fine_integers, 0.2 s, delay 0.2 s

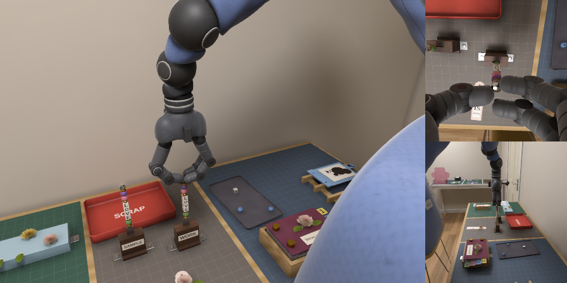R 526 110 205, -1 0 -100, -8 -100 0, 1, tips 0 -14 159, 15 13 161, -15 6 158. Camera -28 330 609, 78 -42 -46, -48 -88 -1
52562,10963,20485,31358,-1300,-82,127,0,-1413,15900,1517,1323,16093,-1517,606,15778

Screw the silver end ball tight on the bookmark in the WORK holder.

52870,11569,20385,28527,-13132,-128,0,0,-814,15560,1517,564,15738,-1517,576,15758
